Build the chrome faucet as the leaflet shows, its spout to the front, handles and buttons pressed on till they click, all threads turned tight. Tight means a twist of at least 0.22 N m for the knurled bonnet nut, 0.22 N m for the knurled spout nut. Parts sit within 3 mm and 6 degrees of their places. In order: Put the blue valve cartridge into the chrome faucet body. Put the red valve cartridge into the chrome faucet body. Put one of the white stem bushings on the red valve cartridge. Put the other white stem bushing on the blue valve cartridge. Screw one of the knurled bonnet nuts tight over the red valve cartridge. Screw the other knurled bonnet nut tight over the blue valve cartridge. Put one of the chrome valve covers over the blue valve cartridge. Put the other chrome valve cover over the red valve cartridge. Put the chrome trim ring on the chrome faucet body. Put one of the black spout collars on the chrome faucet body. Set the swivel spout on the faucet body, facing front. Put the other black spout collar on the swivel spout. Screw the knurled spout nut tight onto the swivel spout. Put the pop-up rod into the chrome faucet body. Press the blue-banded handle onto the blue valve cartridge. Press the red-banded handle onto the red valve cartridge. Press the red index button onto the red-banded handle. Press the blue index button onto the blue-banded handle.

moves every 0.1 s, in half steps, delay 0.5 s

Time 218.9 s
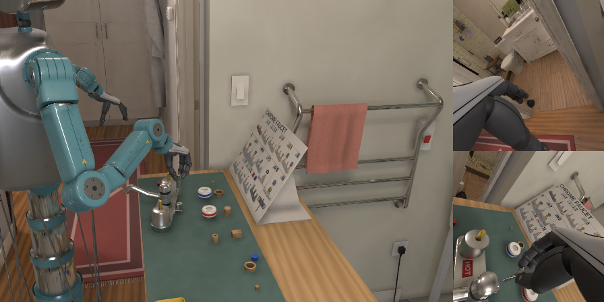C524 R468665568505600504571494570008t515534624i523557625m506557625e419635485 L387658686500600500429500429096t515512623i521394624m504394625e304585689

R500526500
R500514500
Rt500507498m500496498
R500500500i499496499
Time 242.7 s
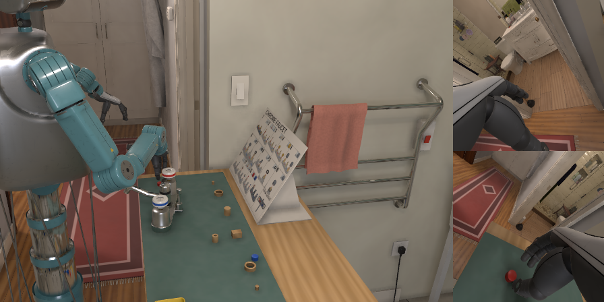C524 R445685614500600501513499599032t515523624i524570625m506570625e429639520 L387658686500600500429500429096t515512623i521394624m504394625e304585689

hold
R502498499
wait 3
R498518501
R498536499
R496538499
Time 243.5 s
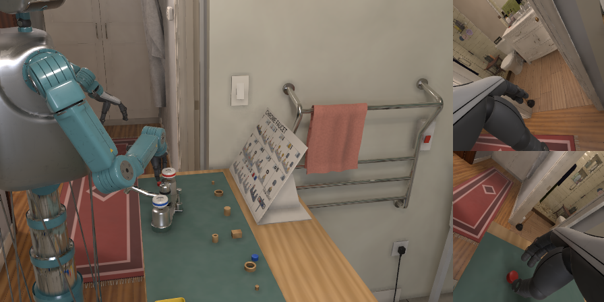C524 R445685615500600501513499599033t515523625i524571625m506570625e429639519 L387658686500600500429500429096t515512623i521394624m504394625e304585689

R498528499
R500514500
hold
hold
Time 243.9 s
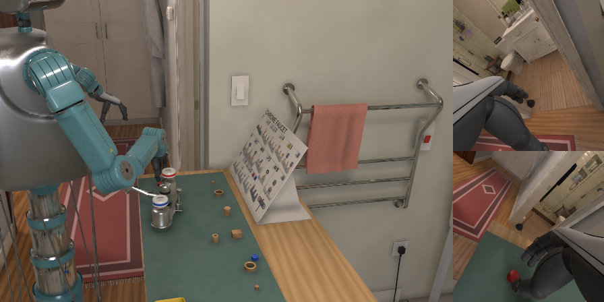C524 R445688614500600501513499599033t515523625i524571625m506570625e428639520 L387658686500600500429500429096t515512623i521394624m504394625e304585689

R500500500
hold
Rt500506500i500495500m500496500
hold
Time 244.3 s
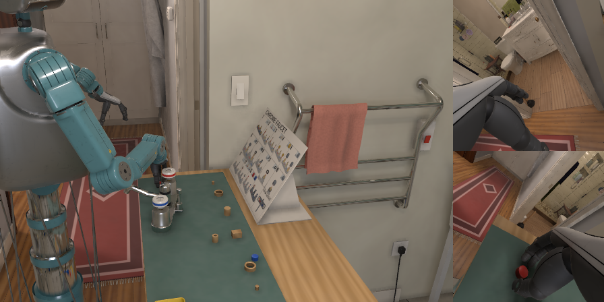C524 R445692614500600501513499599033t515523625i524571625m506570625e427640520 L387658686500600500429500429096t515512623i521394624m504394625e304585689

Ri500495500m500496500
Rt500505500i500495500m500496500
Rt500504500i500495500m500496500
Rt500504500i500495500m500496500
Rt500505500i500495500m500495500
Rt499502500i500495500m500495500
Ri500499500m500499500
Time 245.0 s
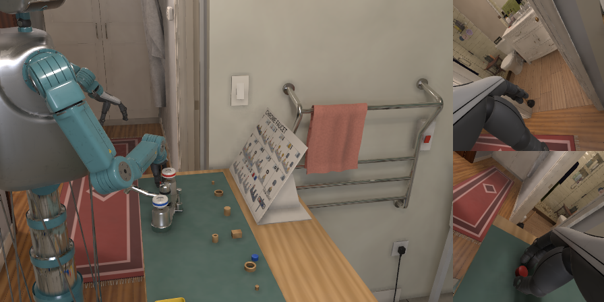C524 R445692614500600501513499599022t516529625i524566625m506566625e427640520 L387658686500600500429500429096t515512623i521394624m504394625e304585689

Rt500506498i499498499m500499499
Rt501510497i499497498m500498498
Rt501509497
R502488499t501509498i499495499m500495499
